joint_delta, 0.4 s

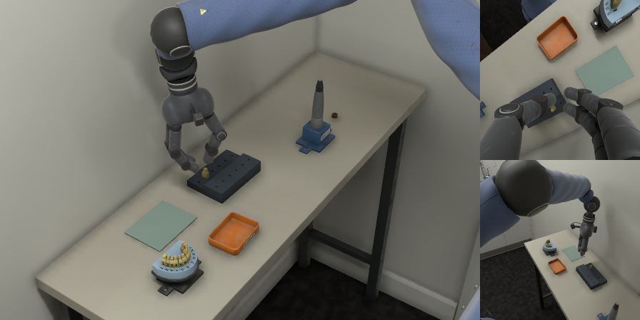R joints 121 5 -126 77 -74 42 87, 842 4 122, -14 -8 -99, 38 92 -13, 13, tips 0 -19 177, 15 17 178, -15 17 178. Torso joints 571. Base. Camera -181 795 1126, 59 -52 -62, -67 -75 0

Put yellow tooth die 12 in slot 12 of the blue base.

R472539522470500505748500t500500500i500500500m500500500 B500500500
